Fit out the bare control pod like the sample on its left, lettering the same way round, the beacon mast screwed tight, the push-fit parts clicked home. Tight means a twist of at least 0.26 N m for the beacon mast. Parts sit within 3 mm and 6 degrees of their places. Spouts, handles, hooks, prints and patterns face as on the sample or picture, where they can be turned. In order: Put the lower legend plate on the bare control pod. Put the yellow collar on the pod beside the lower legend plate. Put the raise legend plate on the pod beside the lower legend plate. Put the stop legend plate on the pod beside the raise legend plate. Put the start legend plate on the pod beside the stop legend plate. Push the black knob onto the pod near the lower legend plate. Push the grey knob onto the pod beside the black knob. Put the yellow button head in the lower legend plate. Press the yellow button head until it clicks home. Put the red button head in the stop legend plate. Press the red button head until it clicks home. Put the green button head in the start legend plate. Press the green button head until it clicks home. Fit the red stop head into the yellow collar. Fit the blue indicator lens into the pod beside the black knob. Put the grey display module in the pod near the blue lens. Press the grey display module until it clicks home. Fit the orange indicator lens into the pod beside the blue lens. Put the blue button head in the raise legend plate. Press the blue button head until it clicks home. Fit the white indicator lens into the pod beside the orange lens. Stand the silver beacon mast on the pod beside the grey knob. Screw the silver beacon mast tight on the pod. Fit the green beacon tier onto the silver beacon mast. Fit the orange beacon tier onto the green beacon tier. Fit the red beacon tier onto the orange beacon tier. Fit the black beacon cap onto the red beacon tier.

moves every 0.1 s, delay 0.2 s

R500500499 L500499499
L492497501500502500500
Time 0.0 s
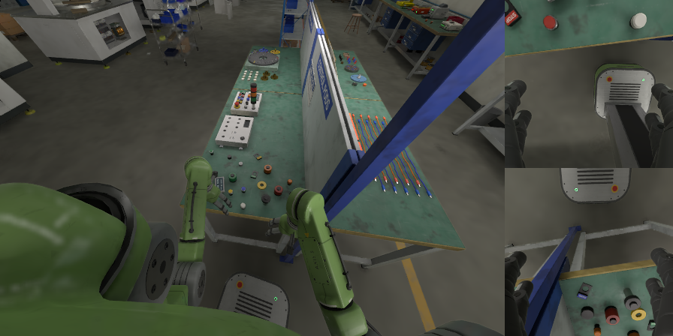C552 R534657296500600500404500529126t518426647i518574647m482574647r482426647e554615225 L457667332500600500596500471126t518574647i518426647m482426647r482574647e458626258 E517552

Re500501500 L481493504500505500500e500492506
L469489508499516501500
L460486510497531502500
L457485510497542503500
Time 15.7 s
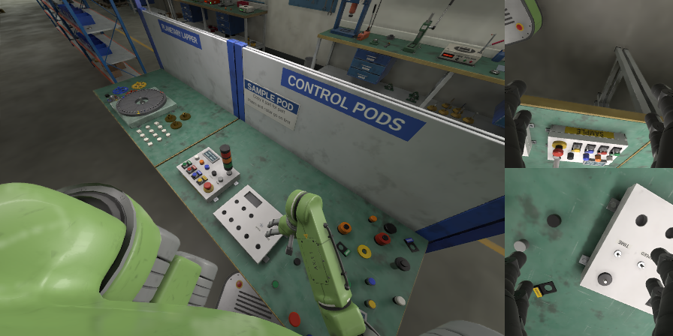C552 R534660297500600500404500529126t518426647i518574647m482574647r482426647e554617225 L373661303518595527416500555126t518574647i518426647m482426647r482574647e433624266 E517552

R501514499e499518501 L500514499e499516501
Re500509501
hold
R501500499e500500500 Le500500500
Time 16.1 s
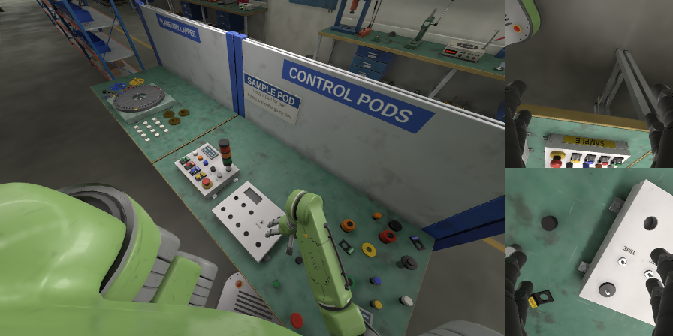C552 R534659296500600500404500529126t518426647i518574647m482574647r482426647e554617225 L373660303518595527416500555126t518574647i518426647m482426647r482574647e433624266 E517552

hold
hold
E498501
E481507
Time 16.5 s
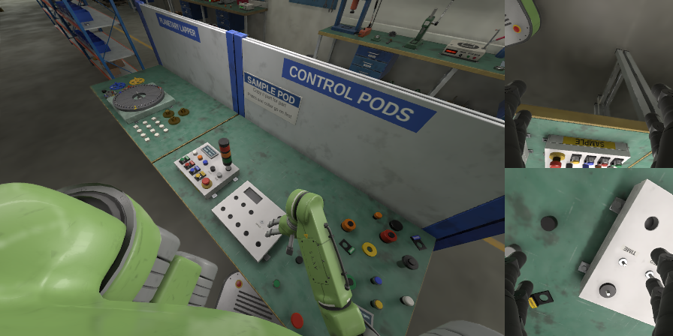C552 R534659296500600500404500529126t518426647i518574647m482574647r482426647e554617225 L373660303518595527416500555126t518574647i518426647m482426647r482574647e432624266 E517552

E452517
E422527
E405533
E410532
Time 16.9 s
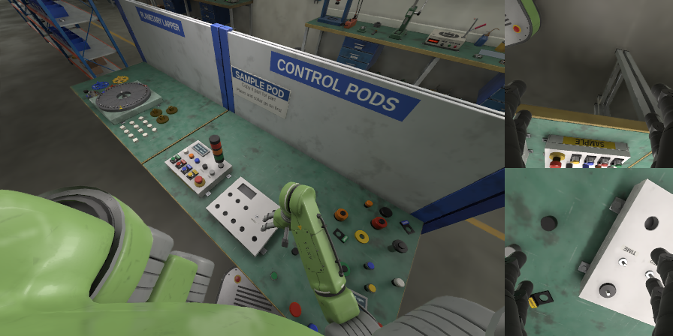C554 R527658300500600500402500519126t518426647i518574647m482574647r482426647e554616231 L366660290515595529411500546126t518574647i518426647m482426647r482574647e429623259 E512554

E435523
hold
hold
hold
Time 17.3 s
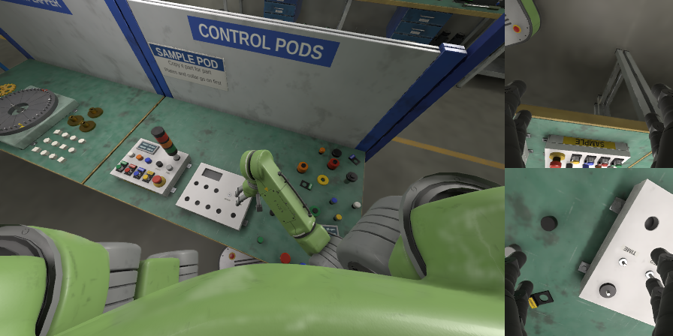C561 R503656307500600500401500485126t518426647i518574647m482574647r482426647e552614251 L355658243504595532401500513126t518574647i518426647m482426647r482574647e425621235 E492561

hold
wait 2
R503501503t500502500i500499500m500499500r500501500
R506503507500501500500t500507500i500493500m500493500r500507500
R509504511501504500500t500512500i500488500m500488500r500512500
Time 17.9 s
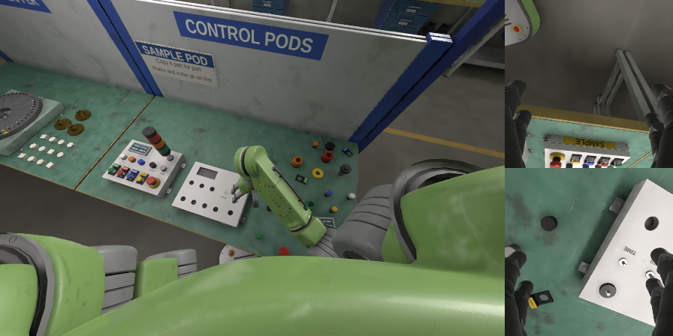C562 R501656307500600500402500482126t518426647i518574647m482574647r482426647e551614253 L355657239503595532400500510126t518574647i518426647m482426647r482574647e425621233 E490562

R512505514501508500500t500511500i500489500m500489500r500511500
R514505517502513500500t500508499i500490499m500490499r500510499
R515506519503518500500t500505500i500489500m500489500r500511500
R516507521504521500500t500505500i500489500m500489500r500511500
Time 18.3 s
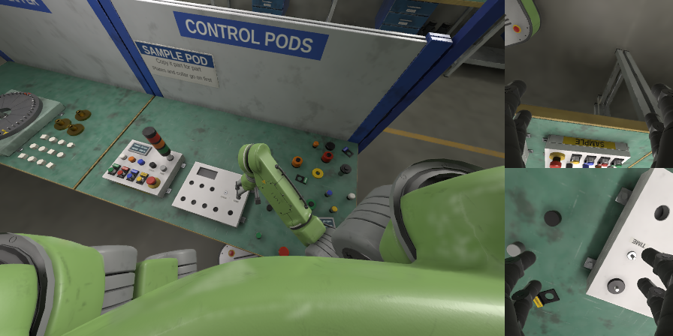C562 R504658311500600500401500487108t518438647i518562647m482562647r482438647e551615254 L355657239503595532400500510126t518574647i518426647m482426647r482574647e425621233 E490562

R516507521504522500500t500506500i500488500m500488500r500512500
R516507521504522499500t500507500i500489500m500489500r500511500
R516507520504522499500t500508500i500489500m500489500r500511500
R516507520504522499500t500508500i500488500m500488500r500512500
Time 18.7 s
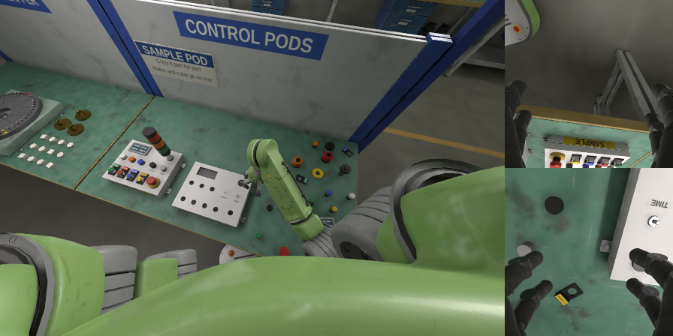C562 R510661320501600505401500516088t518445647i518549647m482549647r482451647e549619255 L355657239503595532400500510126t518574647i518426647m482426647r482574647e425621233 E490562

R516507521504522499500t500509500i500488500m500488500r500512500
R516508521503522498500t500509500i500490500m500490500r500510500
R516508521503521498500t500510500i500495500m500495500r500505500
R516507520503521497500t500512500i500497500m500497500r500503500
